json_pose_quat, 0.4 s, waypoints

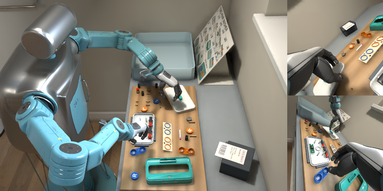R 405 -129 114, -1 15 -99, 76 65 9, 19, tips 15 29 124, 24 64 125, 7 64 125. L 538 120 114, -1 -12 -99, -98 22 -2, 36, tips 15 -22 124, 23 -72 125, 6 -73 125. Base. Camera 513 -891 1067, -7 73 -68, 100 5 -5
{"right": {"position": [0.405, -0.129, 0.114], "rotation": [0.035, -0.414, -0.907, -0.068], "gripper": 0.019, "thumb": [0.015, 0.029, 0.124], "index": [0.024, 0.064, 0.125], "middle": [0.007, 0.064, 0.125]}, "left": {"position": [0.538, 0.120, 0.114], "rotation": [0.038, 0.623, -0.780, 0.044], "gripper": 0.036, "thumb": [0.015, -0.022, 0.124], "index": [0.023, -0.072, 0.125], "middle": [0.006, -0.073, 0.125]}, "base": [0.000, 0.000, 0.000]}

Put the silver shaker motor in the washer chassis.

{"right": {"position": [0.412, -0.167, 0.122], "rotation": [0.034, -0.315, -0.944, -0.093], "thumb": [0.016, 0.029, 0.124], "index": [0.024, 0.063, 0.125], "middle": [0.007, 0.063, 0.125]}, "left": {"position": [0.572, 0.096, 0.109], "rotation": [0.026, 0.730, -0.683, 0.023], "thumb": [0.015, -0.021, 0.124]}}
